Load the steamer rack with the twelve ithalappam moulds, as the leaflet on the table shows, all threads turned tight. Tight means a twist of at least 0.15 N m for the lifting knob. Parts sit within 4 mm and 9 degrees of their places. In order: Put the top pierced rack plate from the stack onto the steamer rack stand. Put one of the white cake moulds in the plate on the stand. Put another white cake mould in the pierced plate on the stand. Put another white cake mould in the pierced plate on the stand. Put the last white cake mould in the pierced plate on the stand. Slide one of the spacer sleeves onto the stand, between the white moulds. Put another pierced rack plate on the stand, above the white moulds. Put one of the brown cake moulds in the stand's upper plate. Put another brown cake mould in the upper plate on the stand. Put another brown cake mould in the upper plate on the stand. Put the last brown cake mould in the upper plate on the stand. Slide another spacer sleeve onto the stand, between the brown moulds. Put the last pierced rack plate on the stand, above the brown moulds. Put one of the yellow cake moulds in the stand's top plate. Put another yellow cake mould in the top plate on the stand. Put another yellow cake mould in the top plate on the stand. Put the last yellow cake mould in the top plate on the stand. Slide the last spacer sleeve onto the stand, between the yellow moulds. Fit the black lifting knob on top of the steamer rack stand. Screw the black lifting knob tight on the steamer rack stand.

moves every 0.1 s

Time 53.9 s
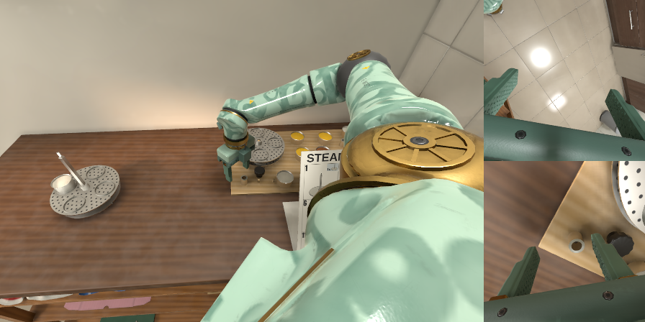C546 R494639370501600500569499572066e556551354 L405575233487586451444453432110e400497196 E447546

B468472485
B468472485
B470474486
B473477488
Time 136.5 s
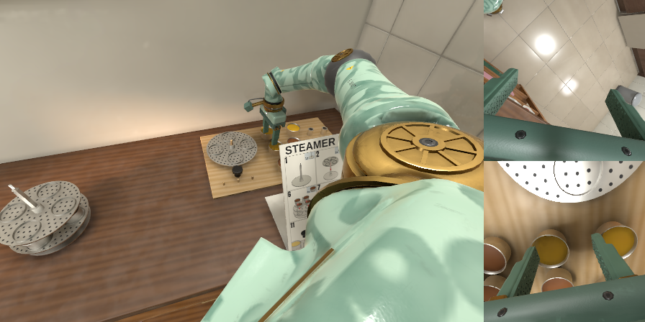C546 R524639414500600500465500594066e550551355 L405574233487586451444453432110e399496196 E447546

B484481469
B490488480
hold
hold
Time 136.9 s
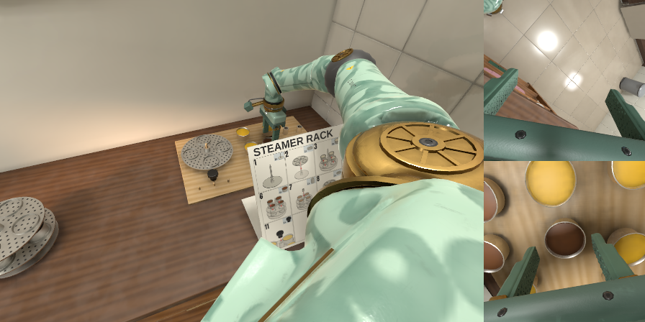C546 R523639414499600500465500594066e550551355 L405574233487586451444452432110e399496196 E447546

hold
R501499500
hold
hold
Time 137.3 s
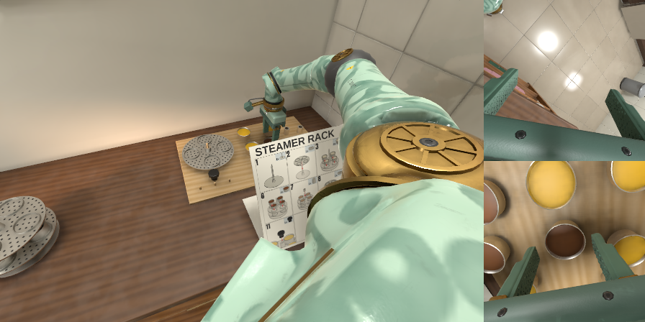C546 R524639414500600500465500594066e551551355 L405574233487586451444453432110e399496196 E447546

hold
R501504500
R503509501
R503515501
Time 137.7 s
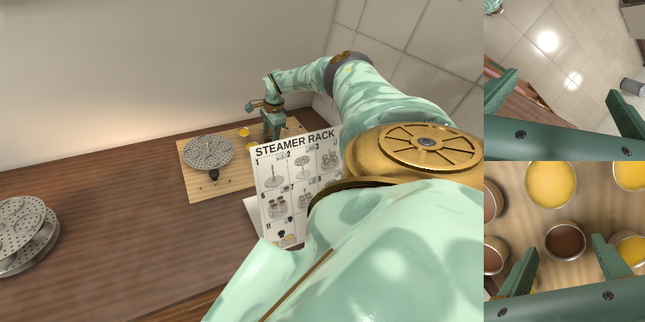C546 R525641414500600500465500594066e550552355 L405574233487586451444453432110e400496196 E447546

R501518500
R500517500
R501513500
R501507500
